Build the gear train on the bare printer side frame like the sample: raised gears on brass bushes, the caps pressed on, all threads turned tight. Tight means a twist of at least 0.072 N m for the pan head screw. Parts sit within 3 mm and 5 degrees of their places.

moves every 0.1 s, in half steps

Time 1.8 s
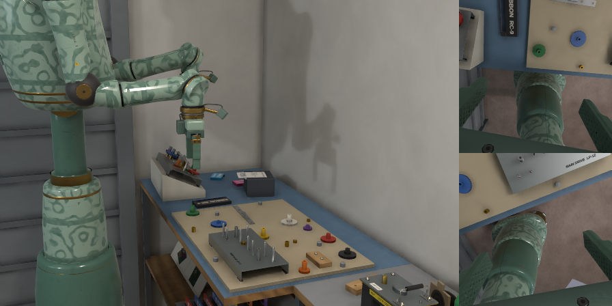C514 R477599620500600500521500402110e407543601 L470584701500600499521499402110e399539708

hold
Le503500520
Le508498551
L500498500e514494574
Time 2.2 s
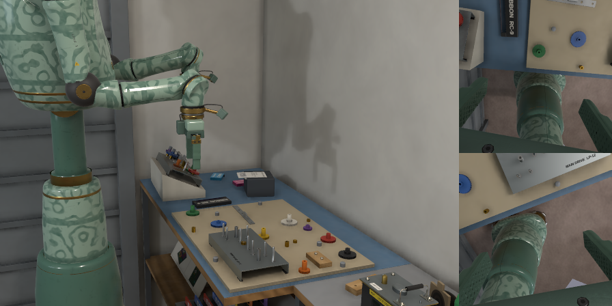C514 R477599620500600500521500402110e408543601 L470584701500600500521500402110e400539713

Le518488583
Le523480583
Le527472579
Le531466576
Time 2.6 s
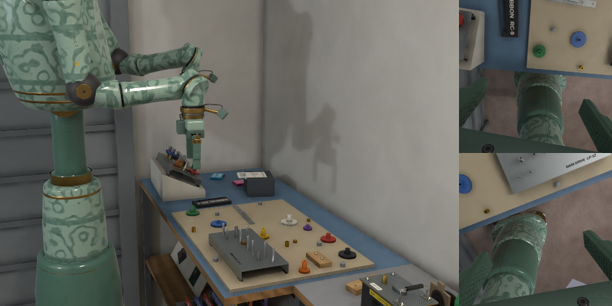C514 R477599620500600500521500402110e407543601 L470584701500600500521500402110e404535730

Le535460572
Le538454566
Le539448560
Le539446551
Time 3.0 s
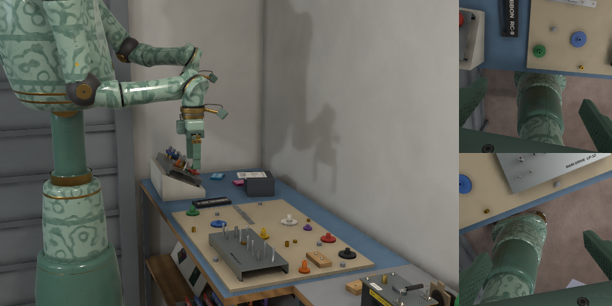C514 R477599620500600500521500402110e407543601 L470584701500600500521500402110e412526744

Le541442543
Le542440537
Le541440530
Le540440523
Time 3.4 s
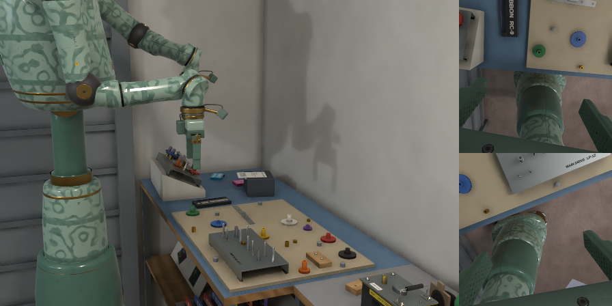C514 R477599620500600500521500402110e408543601 L470584701500600500521500402110e420513752

Le541438516
Re504500484 Le531450509
R500498500e515498454 L500498500
Re525496429
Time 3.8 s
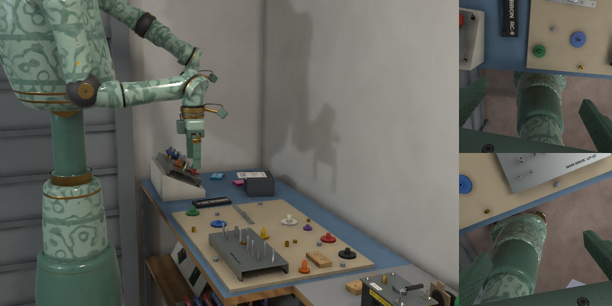C514 R477599621500600500521500402110e409543596 L470584702500600500521500402110e427504754

Re532492424
Re536486424
Re542478427
R499500502e545472429
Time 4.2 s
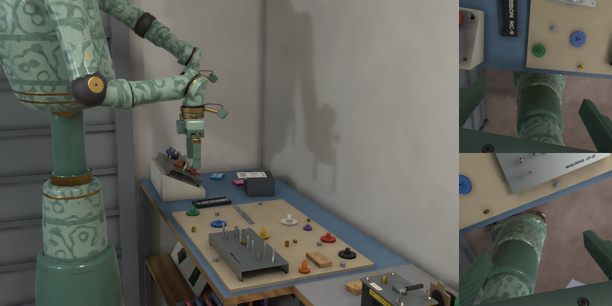C514 R477599620500600500521500402110e417540581 L470584701500600500521500402110e426504754

Re549468435
Re550464440
Re553460448
Re554456456
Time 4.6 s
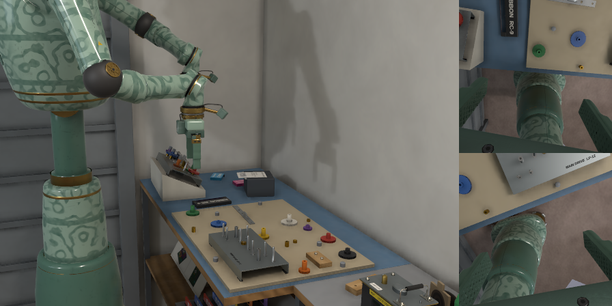C514 R477599620500600500521500402110e428533569 L470584701500600500521500402110e426504754

Re553456462
Re552454468
Re551452474
Re550452481
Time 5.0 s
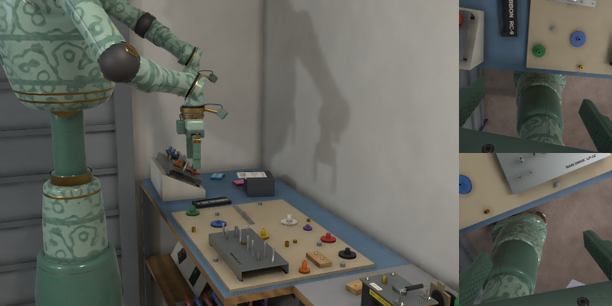C514 R477599620500600500521500402110e439523562 L470584701500600500521500402110e426504754

R500496500e547454486
R502476496501498498500e534458481 L495480502
R505450494502496496500e516464472 L491454504500498500500
R507422490504494493500 L487428504
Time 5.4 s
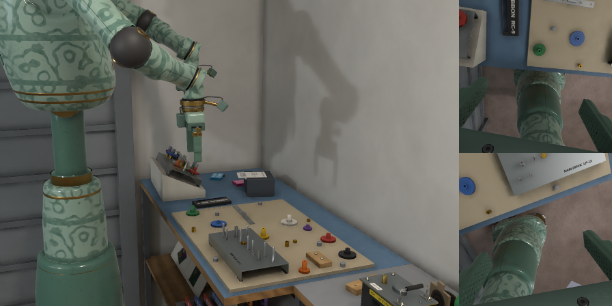C514 R478592619502600501522500403110e446514558 L469577702500600500521500402110e426502756

R512402486503492490500 L482412504500498500500
R513394484501490489500 L479402505500496500500
R514392485502490492500 L479400505
R516390486502492492500 L481400506
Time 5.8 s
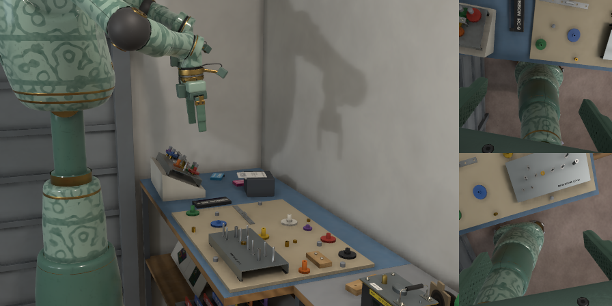C514 R481569616509600503529501404110e448504549 L465557703500600499523499403110e427491763

R514390485503492490500 L483402507500498500500
R514388485503490490500 L481400506500496500500
R514390485503490490500 L479400505501496503500
R514390485503492490500 L479400505501496503500
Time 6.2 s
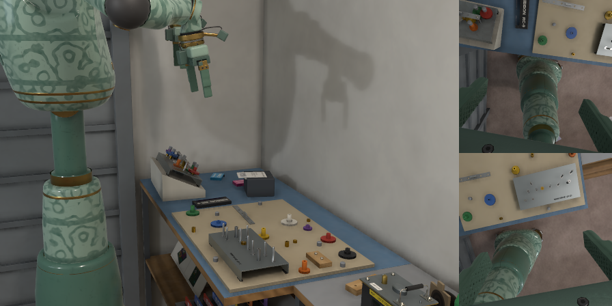C514 R484548613516599506534500406110e449493542 L462538704501600500525499403110e427477768

R514390485503492490500 L482400504
R514390485503490490500 L481400506
R514390485503490490500 L481400506499498502500
R514390485505492491500 L481398506500496500500
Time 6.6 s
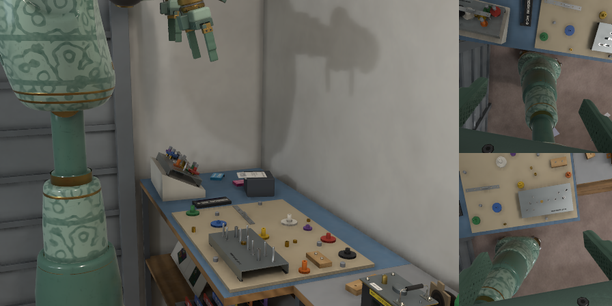C514 R487522610523597511541500409110e448481538 L457514706500600499527499404110e425462771

R514390485505492491500 L481400506502496501500
R514390485505492491500 L482406504
R514392485505492491500 L485418503499498502500
R514390485505492491500 L487434503
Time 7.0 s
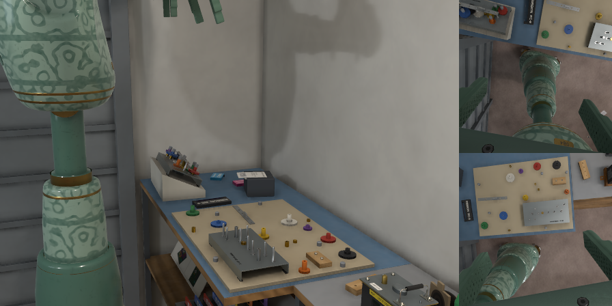C514 R490498606529594516547500412110e447471535 L454495707500600500529500404110e421447771

R513392487505490491500 L491452504
R511400488504492493500 L495474502502498501500
R510410489504494493500
R509430491503494495500 L500500500500500500500
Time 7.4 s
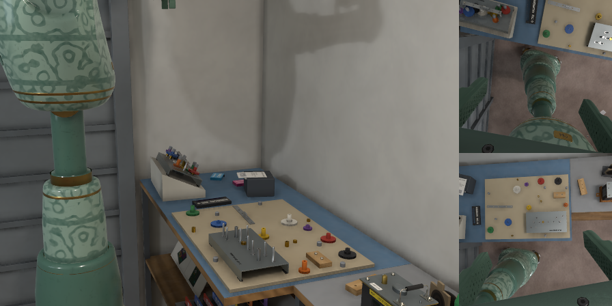C514 R493478604533592521552501415110e448463535 L453491707500600500530500405110e419442771

R508450493503496495500
R504472497
hold
R498498499
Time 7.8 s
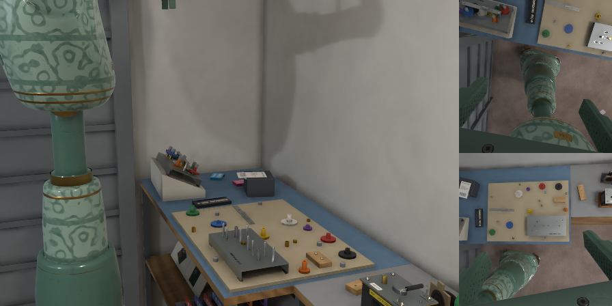C514 R494472603534591522553500415110e448461536 L453491707500600500529500404110e419443771

hold
R500500500
R500502500
R500508500e502508501 L500506500e498500499
R497514501e500512500 L500514500e496502498
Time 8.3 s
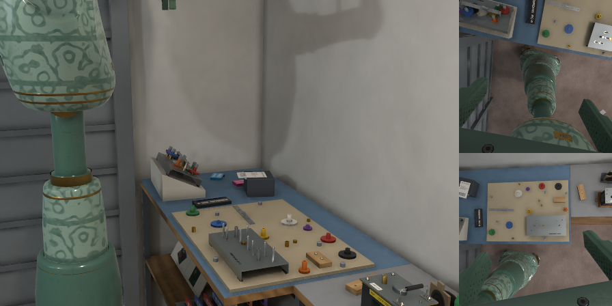C514 R494474603534591522553500415110e448461536 L453492707500600500529500404110e419443771

R497520501e498516499 L498522499e495508497
R500526500e496522498 L498526499e495514497
R500534500e498530499 L498532499e496522498
R500538500e496534498 L499538502e496528498
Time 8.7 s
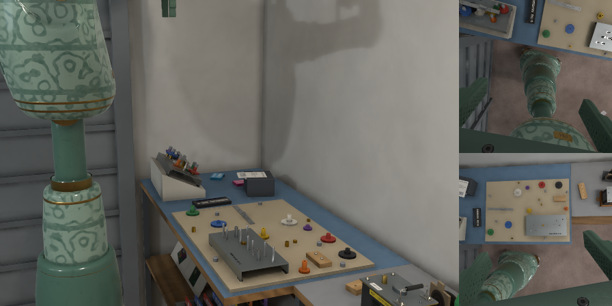C514 R494480603534591522553500415110e448466535 L453498707500600500529500404110e418446771

R500544500e496538498 L499546502e496534498
R498550499e497542496 L500550500e498538499
R498550499e497542496 L498548499e500538500
R498540499e498536499 L498540499e498532499
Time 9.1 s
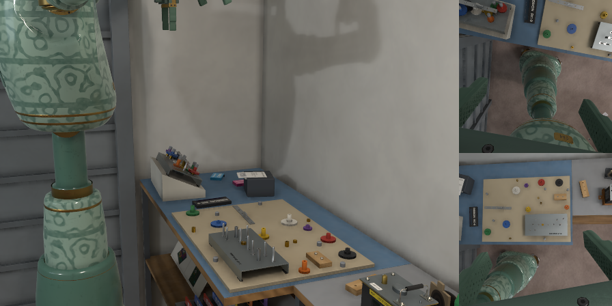C514 R494491603534591522553500415110e447475534 L453509707500600500529500404110e418454771

R500536500e500534500 L500536500e498532499
R500538500e500536500 L500536500e498534499
R499538502e500538500 L500538500e498534499
R497540501e500538500 L498540499e498536499
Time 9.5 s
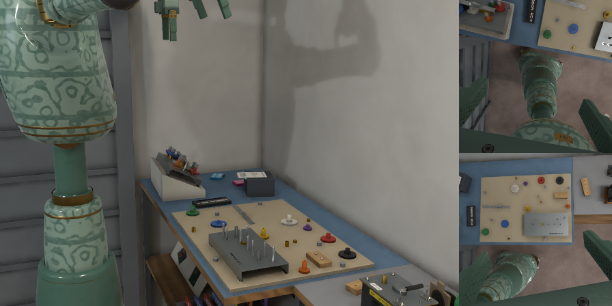C514 R494499603535591522553500415110e447483534 L453517707500600500530500404110e417461770

R498542499e500540500 L498542499e498538499
R498544499e500542500 L497544501e498540499
R500544500e500542500 L499544502e500540500
R500536500e502538501 L500538500e500536500
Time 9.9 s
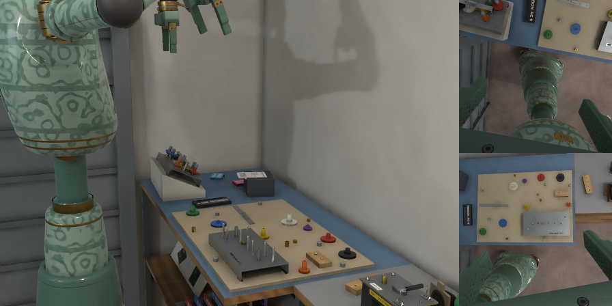C514 R494508603534591522553500415110e446492534 L453526707500600500530500404110e417469770

R500538500e500538500 L500540500e501536498
R500540500e500538500 L498540499e500536500
R498536499e500536500 L498536499e500534500
R498536499e500536500 L500534500e500532500
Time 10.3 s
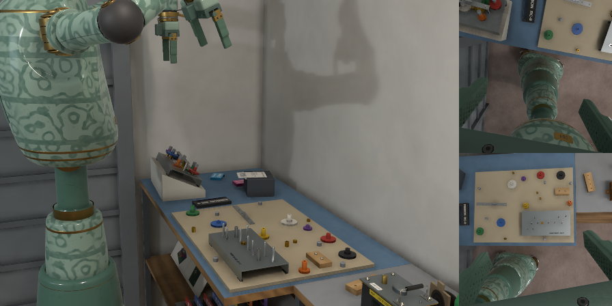C514 R494517603535591522553500415110e446500534 L453535707500600500530500404110e417477770

R499538502e500536500 L499538502e500534500
R499536502e502536501 L500536500e500534500
R500536500e502538501 L500536500e501536498
R500542500e502540501 L500542500e502538501
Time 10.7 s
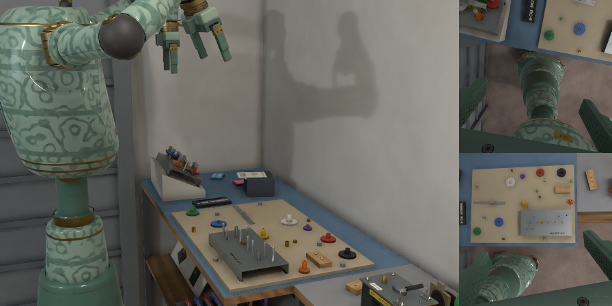C514 R494525603535591522553500415110e447508534 L453543707500600500530500404110e417484770

R498540499e503538499 L498540499e502536501
R498538499e501536498 L498538499e502534501
R500534500e502534501 L500534500e500532500
R500538500e502538501 L499538502e502536501
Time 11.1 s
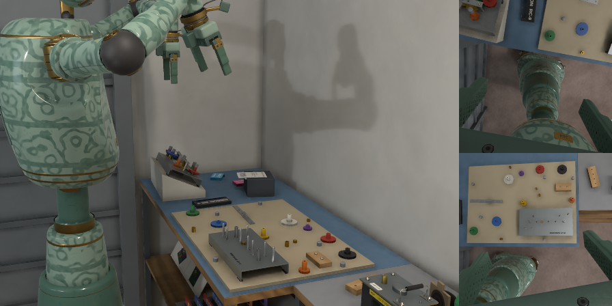C514 R494533603535591522553500415110e447516534 L453552707500600500529500404110e418492770

R500536500e503536499 L499536502e502536501
R500536500e503534499 L500536500e503534499
R498536499e503536499 L500536500e503534499
R498538499e503536499 L498536499e503534499
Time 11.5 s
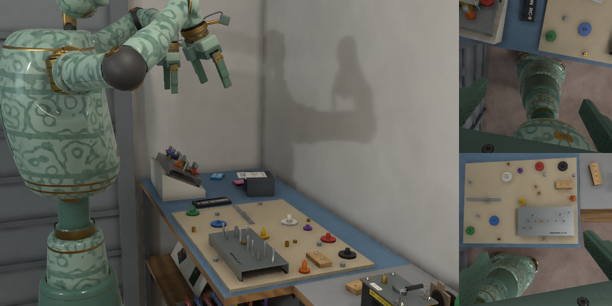C514 R494542603535591522553500415110e447524533 L453560707500600500530500404110e418499771

R500536500e504536500 L498536499e502534501
R499536502e504536500 L500536500e502534501
R499536502e504538500 L500538500e504536502
R498536499e504536500 L498536499e504534502
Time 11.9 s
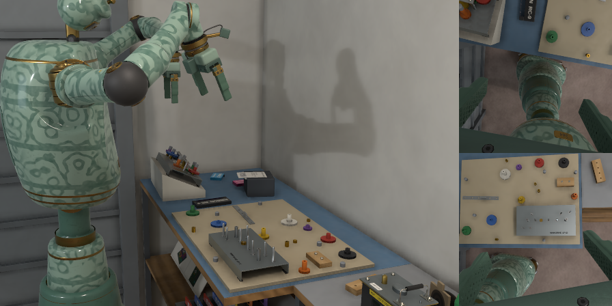C514 R494550603535591522553500415110e448532533 L453568707500600500530500404110e419507771

R498538499e503536499 L498536499e504534502
R500538500e503536499 L500536500e504534502
R500536500e504536500 L499536502e504534502
R500534500e504534500 L499536502e502532501
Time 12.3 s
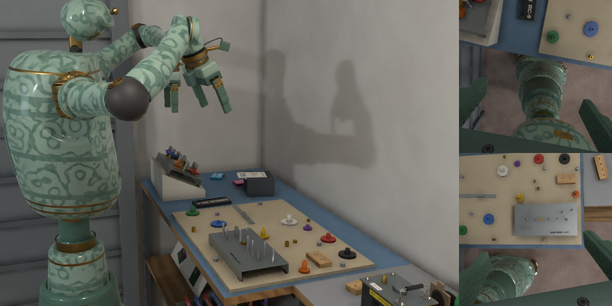C514 R494558603535591522553500415110e448540533 L453576707500600500530500404110e419514771

R498538499e504538500 L500538500e504534500
R498538499e504538500 L498538499e504536500
R500538500e504538500 L498538499e504536502
R499538502e506540501 L500540500e504536502
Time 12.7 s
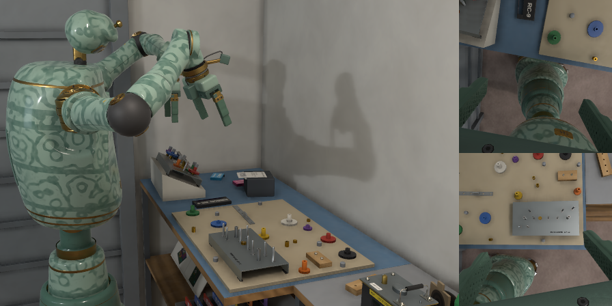C514 R494565603534591522553500415110e449548533 L453583707500600500529500404110e420522772

R497534501e506540501 L500534500e504534502
R498530499e506536501 L498528499e502530501
R498522499e506526501 L498522499e502522501
R498516499e504518500 L497516501e500514500
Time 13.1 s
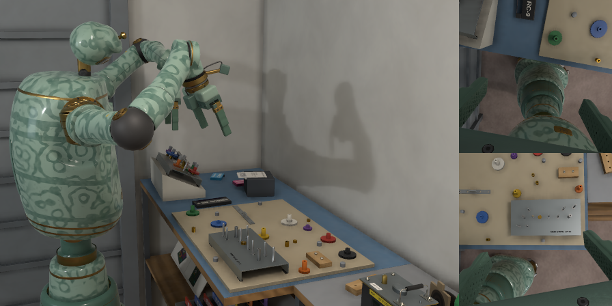C514 R494572603535591522553500415110e450556533 L453590707500600500530500404110e421528772

R497508501 L497508501e498504499
hold
hold
L500502500
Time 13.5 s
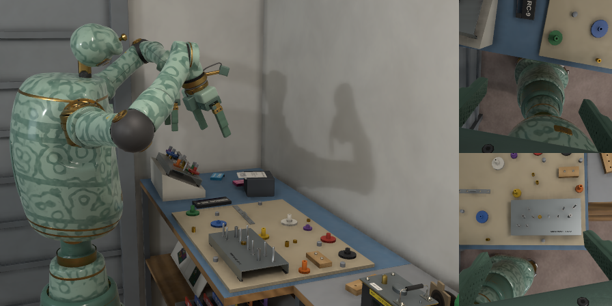C514 R494572603535591522553500415110e450557533 L453590707500600500530500404110e420528772

hold
hold
R500502500 L500502500
R500514500e502512501 L500512500e501506498
R502530501e504528500 L500530500e501518498
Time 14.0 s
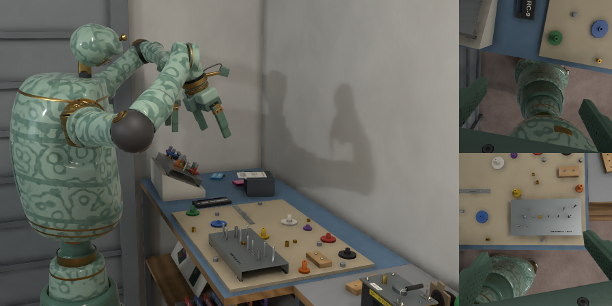C514 R494574603535591522553500415110e450558532 L453592707500600500530500404110e420529772

R503546499499500502500e507544499 L502546501499500502500e504532500
R503554499e504548497 L502554501e509538500
R500550500e504546497 L500550500e509536500
R498544499e504544497 L498542499e509534500
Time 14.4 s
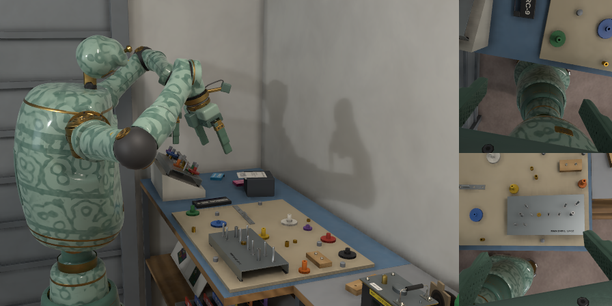C514 R494585603534592521553500415110e452568532 L453603707499600500530500404110e422536772

R498536499e505538498 L498534499e506530501
R500532500e505536498 L498534499e504528500
R497532501e507538499 L497534501e504530502
R496524500e509536500 L497526501e500526500
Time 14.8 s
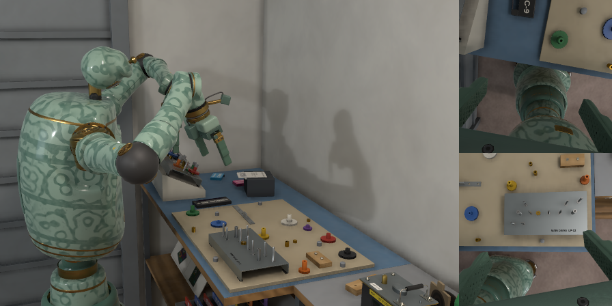C514 R494592603534592521553500415110e453576532 L453610707499600500530500404110e423543772

R496510500501500498500e506522501 L498510499501500498500e496512498
R498500499 L498500499
hold
hold
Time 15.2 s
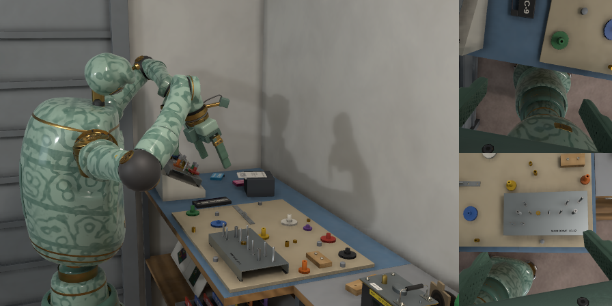C514 R494593603535591522553500415110e454579532 L453611707500600500530500404110e422544772

hold
hold
L498500499 B501495498
B504486495
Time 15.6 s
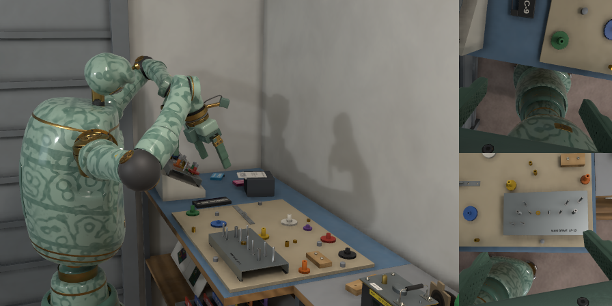C514 R494593603535591522553500415110e454579531 L453612707500600500529500404110e423544771

B507475491
B509465487
B511456484
B513448482
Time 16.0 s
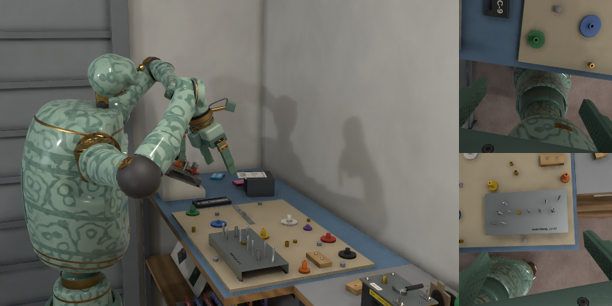C514 R498593586535591520550500413110e456579515 L462612691500600500526500403110e434544756

B514443480
B515439478
B516436477
B517434477
